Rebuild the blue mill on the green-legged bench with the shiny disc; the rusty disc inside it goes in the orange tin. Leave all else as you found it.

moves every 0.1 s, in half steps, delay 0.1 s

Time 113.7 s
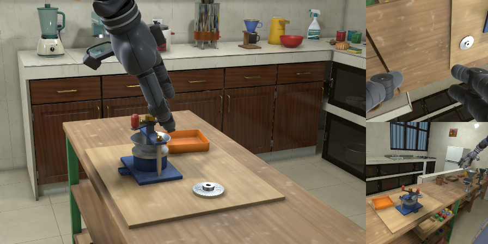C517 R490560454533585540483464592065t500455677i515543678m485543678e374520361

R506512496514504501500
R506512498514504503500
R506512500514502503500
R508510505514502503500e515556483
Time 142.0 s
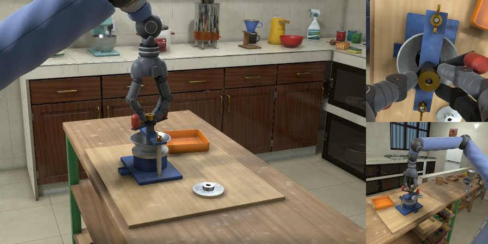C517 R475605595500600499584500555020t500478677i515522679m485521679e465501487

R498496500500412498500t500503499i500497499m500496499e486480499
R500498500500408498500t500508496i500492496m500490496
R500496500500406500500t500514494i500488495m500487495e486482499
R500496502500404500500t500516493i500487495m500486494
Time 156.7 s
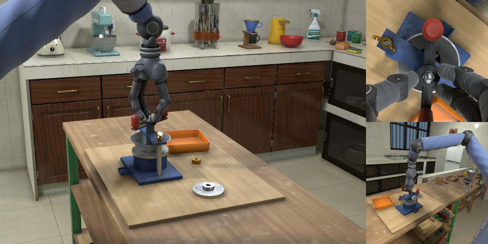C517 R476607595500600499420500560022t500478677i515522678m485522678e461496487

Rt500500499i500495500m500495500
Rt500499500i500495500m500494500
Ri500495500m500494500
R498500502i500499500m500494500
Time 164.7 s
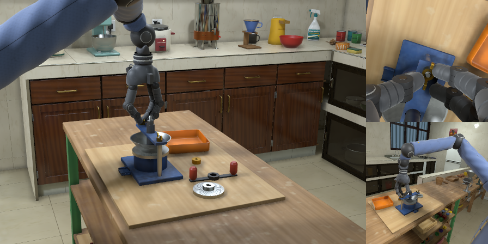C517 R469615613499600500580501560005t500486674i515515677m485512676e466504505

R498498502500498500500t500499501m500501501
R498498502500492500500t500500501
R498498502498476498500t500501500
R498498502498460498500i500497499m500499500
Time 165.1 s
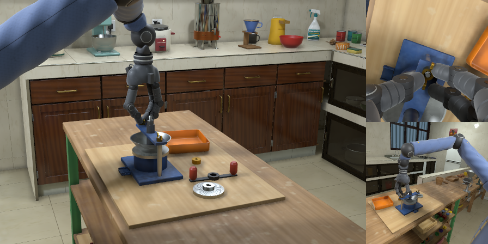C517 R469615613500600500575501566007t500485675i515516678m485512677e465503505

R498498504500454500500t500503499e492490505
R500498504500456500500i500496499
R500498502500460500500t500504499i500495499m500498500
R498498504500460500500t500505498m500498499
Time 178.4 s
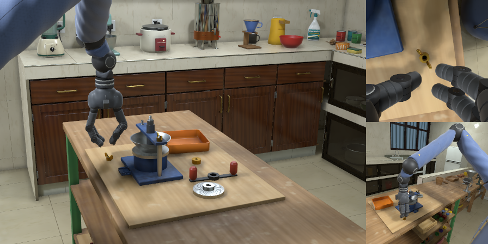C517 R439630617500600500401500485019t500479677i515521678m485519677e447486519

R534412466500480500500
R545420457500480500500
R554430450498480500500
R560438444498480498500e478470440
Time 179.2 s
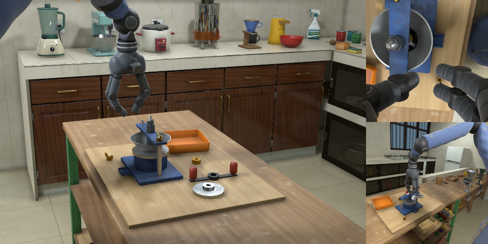C517 R463601595500600501410501456020t500478677i515521678m485520678e444477487

R571494433498482498500e536534440
R567506435498482498500e536538444
R552520447498484498500e535538460
R532528468498488498500e538544475
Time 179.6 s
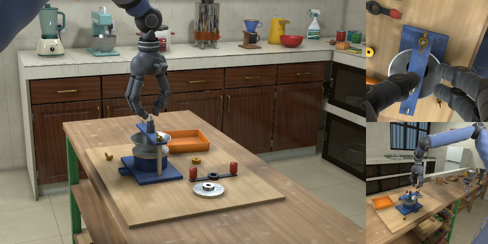C517 R479601580500600501417500443020t500478677i515521678m485520678e451485474

R513524487498494498500e533536488
Re516518497
hold
hold
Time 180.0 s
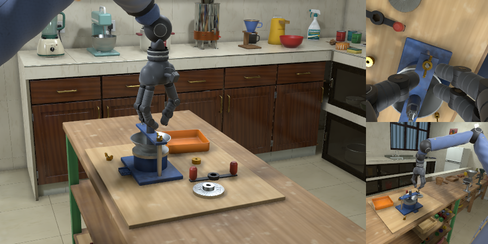C517 R482605577500600501420501440020t500478677i515521678m485520678e455489472

R498500502t500501500
R500520502t500503499i500498500m500499500
R500540502498498502500t500511496i500492498m500493498
R498544502t500502500i500498500m500499500
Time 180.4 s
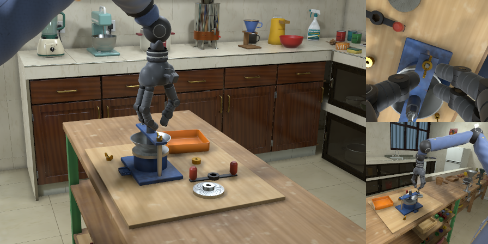C517 R482607577501600500420501440019t500479676i515520678m485520678e456490473

R496536502t500510496i500492497m500492497
R496518500t500497502i500501501m500501501
Rt500503499i500497499m500497499
Rt500507498i500494498m500496499
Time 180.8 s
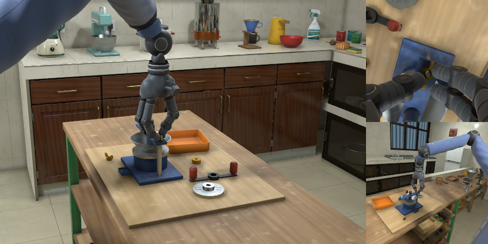C517 R482615577500600499420499439007t500486674i515515676m485514676e459494474

Ri500493498
Rt500509496i500493498m500495498
R496498500500498500500t500511495i500490497m500494498
R496498500500494498500t500507497i500493498m500498500
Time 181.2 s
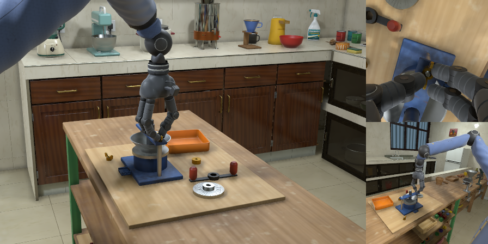C517 R482615577500600499421499439003t500487674i515515677m485510675e459494474

R496500500500476498500t500504499i500495499m500501501e496494502
R494500500500458500500t500500501i500498500m500505502
R494500500500454500500t500499501i500499500e511516493
R496500498500458500500e519526487
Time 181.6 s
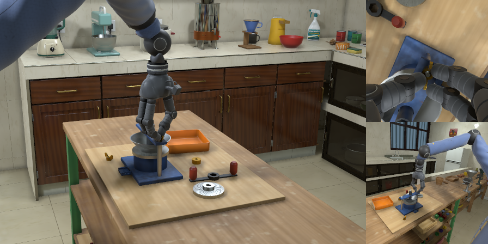C517 R482615577500600499432500427003t500487675i515514677m485510675e458492474

R496500498500460500500
R496500500500458500500
R494500500500452500500t500503499i500497499
R496500498500444500500t500504499i500496499m500499500
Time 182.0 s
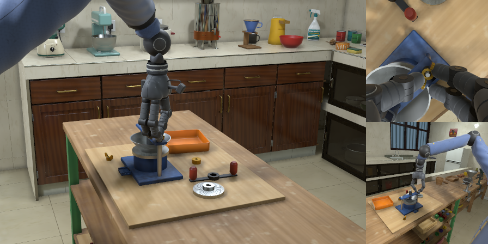C517 R482615576500600500463500407007t500485675i515515677m485514676e459494473

R496500496500428498500i500495499m500498500e488486503
R496500496500416498500t500505498
R496500496500408500500
R498500494500404500500t500506498i500493498m500498499e484482505
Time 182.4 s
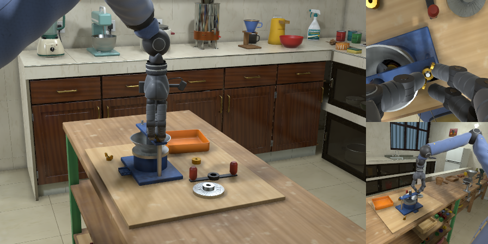C517 R482615576501600500510500400005t500486675i515515677m485512676e456491473

R500500494500406498500
R500500496500404498500
R502500496500422500500i500494498
R500500498500460500500
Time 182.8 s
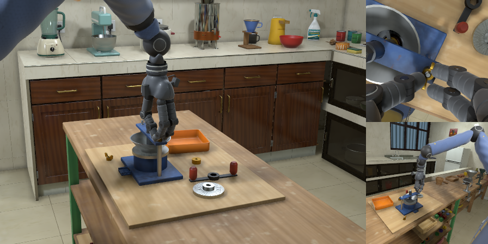C517 R482615574501600501573500432004t500486675i515515677m485511676e452486474

hold
hold
R498500500498490500500t500505498i500495498e510510501
R498500500498480500500t500502499i500498499e521522493
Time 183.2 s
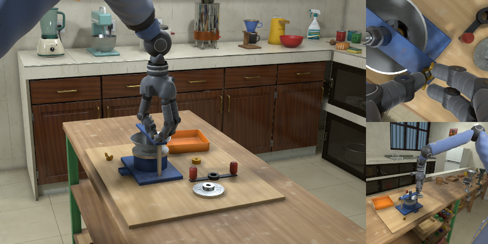C517 R482615574500600501585500447004t500486675i515515677m485511675e452486474

R498500500500480500500t500499500i500501500m500501500e523526490
R500500498500484500500t500498500i500502500m500502500e519522489
R506500494t500497500i500503500m500504500e517520489
R513498487t500496500i500504500m500505500e519524483
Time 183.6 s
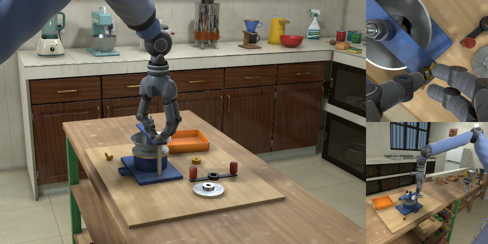C517 R483615574500600501591500459008t500484676i515516677m485512675e456490471

R516498473500504500500t500488500i500511500m500513501e522534465
R519500459500508498500t500486500i500512501m500515502e525540456
R528500466498508498500t500487499m500513502e520532469
R539496483498508500500t500492499i500506500e513518493
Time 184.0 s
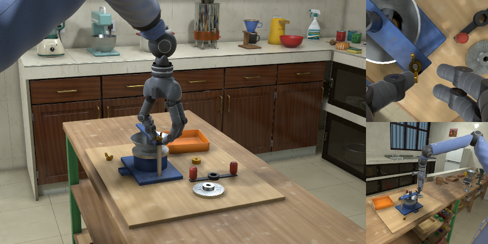C517 R487615567500600501590500455036t500467677i515527678m485524677e460497463

R539496509498510500500m500504501e509508517
R532496526500510498500t500502500
R519496543500510498500t500503500
R501500548498512500500t500502501
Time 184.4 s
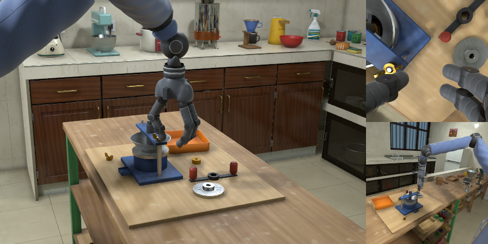C517 R495614569500600501587500450044t500464675i515531678m485530678e461498469

R477498542500510498500t500501501
R460496529500510498500t500500502
R451496507500510498500
R451496489500510500500
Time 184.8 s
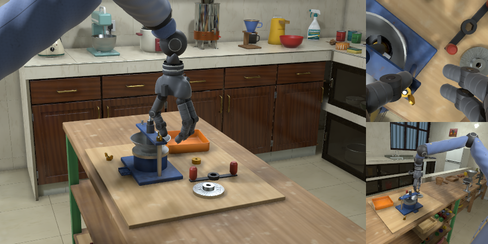C517 R492614577500600500583500444039t500468676i515531678m485530678e462498473

R462496471502508500500
R475498462502508500500
R495498458500510502500e497502462
R513496459498510502500
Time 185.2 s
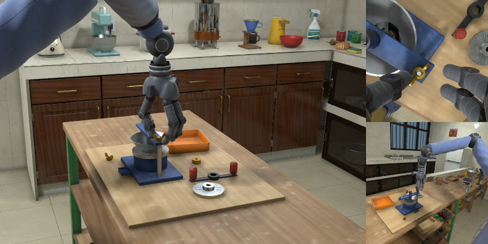C517 R484614570501600501578500438042t500466677i515531678m485530678e461498464

R528498474498508500500
R539498489500508500500t500503499
R539498509500508500500t500504499
R534498528500510500500t500504499
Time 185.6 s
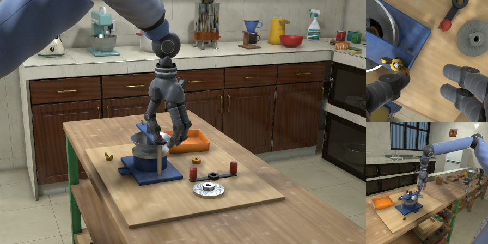C517 R490614565500600501574500433043t500465678i515531678m485530678e461499461

R515496543498510498500
R495496548498510498500
R473496540500510498500
R458496525500510498500
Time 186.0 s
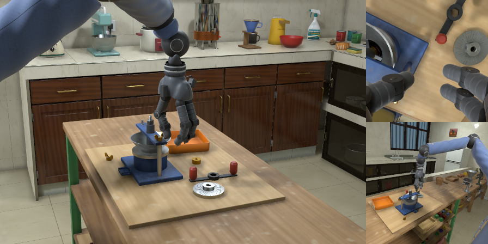C517 R493614573500600500569500427037t500471676i515531678m485530678e463499470

R452496505500510500500t500497500
R453496487500510500500t500496500e496500478
R462496471500508500500e495500464
R475498460500508500500t500497500e497504458
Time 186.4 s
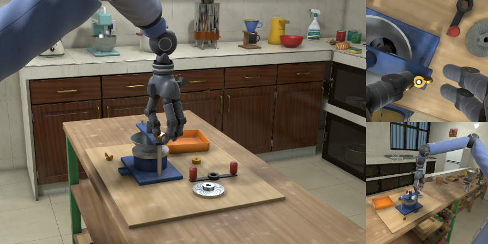C517 R484614573501600500563499422040t500468676i515531678m485530678e462499467

R497498456500508502500e499508456
R517498461500508502500t500501500e501512464
R534498476500510500500e503512482
R541498493500510500500t500504500e506508502
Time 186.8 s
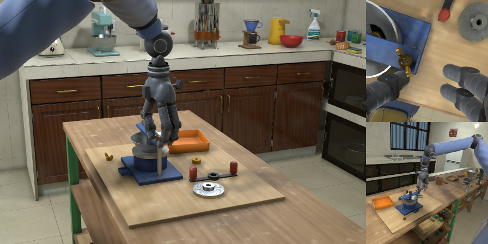C517 R484614565500600500558500419044t500464677i515531678m485530678e461500460

R537496515498510500500t500505500e511506521
R532498534498510500500e513506539
R513498545500510498500
R491498545500510498500
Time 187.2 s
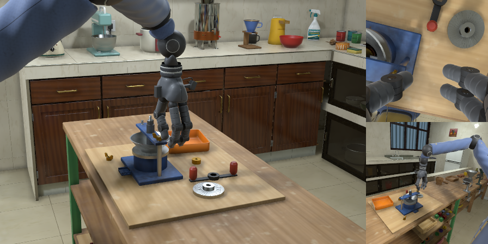C517 R493614568499600500552500414037t500470676i515531678m485530678e463501465

R470496534500510498500t500498501
R454496521500510498500t500497501
R452496503500508500500t500496501
R453496487500508500500
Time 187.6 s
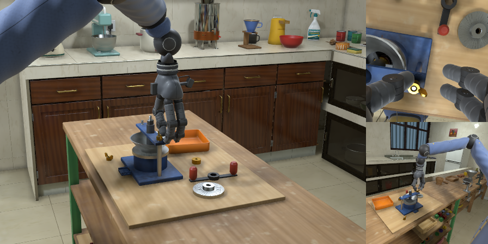C517 R486614574501600500545500411038t500470677i515531678m485530678e463500468

R464496469500508500500t500497500
R479498458500508502500e495504460
R501498458500510502500e495502462
R521498463500510500500t500502499e490496473
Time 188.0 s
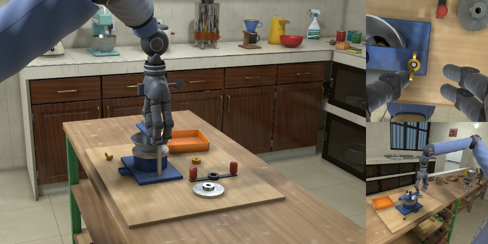C517 R481614568501600500540500408043t500465677i515531678m485530678e462500462

R533498480500508500500t500504499e495496492
R540496497498508500500t500505499
R541496519498510500500
R528500536500510500500t500502500
